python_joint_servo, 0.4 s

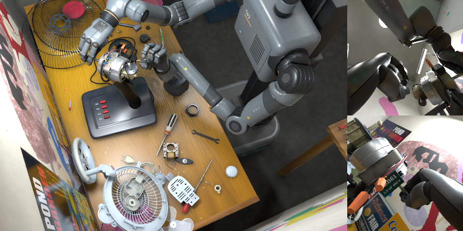R joints 45 17 -8 102 37 -62 -9, 710 -63 385, 57 33 -75, 54 54 65, 0, tips 16 43 121, 24 50 124, 6 49 121, -14 43 56. L joints 28 7 -52 97 46 76 -110, 537 -10 383, 64 51 57, 39 42 -82, 0, tips 17 -38 107, 24 -51 109, 6 -45 65, -13 -42 58. Torso joints 590. Base. Camera 675 587 1384, -16 -35 -93, -94 33 4
right.servo_j([0.791, 0.292, -0.137, 1.787, 0.654, -1.080, -0.154])
right.gripper.move(0.000)
right.move_thumb(0.016, 0.043, 0.121)
right.move_index(0.024, 0.050, 0.124)
right.move_middle(0.006, 0.049, 0.121)
right.move_ring(-0.014, 0.043, 0.056)
left.servo_j([0.487, 0.129, -0.906, 1.689, 0.806, 1.331, -1.926])
left.gripper.move(0.000)
left.move_thumb(0.017, -0.038, 0.107)
left.move_index(0.024, -0.051, 0.109)
left.move_middle(0.006, -0.045, 0.065)
left.move_ring(-0.013, -0.042, 0.058)
torso.move(0.590)
base.move(0.000, 0.000, 0.000)

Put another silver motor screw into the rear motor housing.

right.servo_j([0.793, 0.295, -0.135, 1.790, 0.657, -1.084, -0.153])
right.move_thumb(0.022, 0.071, 0.106)
right.move_index(0.023, 0.032, 0.115)
right.move_middle(0.006, 0.041, 0.116)
right.move_ring(-0.013, 0.043, 0.057)
left.servo_j([0.580, 0.187, -0.919, 1.667, 0.915, 1.368, -1.943])
left.move_thumb(0.018, -0.040, 0.106)
left.move_index(0.024, -0.048, 0.107)
left.move_ring(-0.013, -0.041, 0.059)
